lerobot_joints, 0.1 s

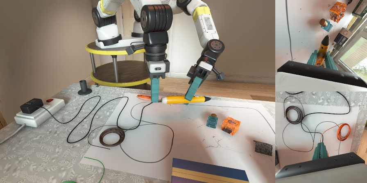R joints -3 65 -21 53 10 62 106, 778 -223 84, 0 -1 -100, -90 44 0, 1. L joints 8 76 22 61 51 35 -2, 829 -112 69, 33 -80 -51, 55 -27 79, 31. Camera 1189 -504 368, -79 41 -46, 48 88 -4
{"right_j1.pos": -3.2, "right_j2.pos": 65.1, "right_j3.pos": -20.5, "right_j4.pos": 53.4, "right_j5.pos": 10.3, "right_j6.pos": 62.1, "right_j7.pos": 105.7, "right_grip.pos": 1, "left_j1.pos": 7.6, "left_j2.pos": 75.9, "left_j3.pos": 22.1, "left_j4.pos": 61.4, "left_j5.pos": 50.5, "left_j6.pos": 34.8, "left_j7.pos": -1.6, "left_grip.pos": 28}

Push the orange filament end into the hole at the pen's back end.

{"right_j1.pos": -3.4, "right_j2.pos": 65.5, "right_j3.pos": -20.5, "right_j4.pos": 52.8, "right_j5.pos": 10.4, "right_j6.pos": 62.4, "right_j7.pos": 106.0, "right_grip.pos": 0, "left_j1.pos": 7.5, "left_j2.pos": 75.9, "left_j3.pos": 22.1, "left_j4.pos": 61.4, "left_j5.pos": 50.6, "left_j6.pos": 34.8, "left_j7.pos": -1.6, "left_grip.pos": 0}
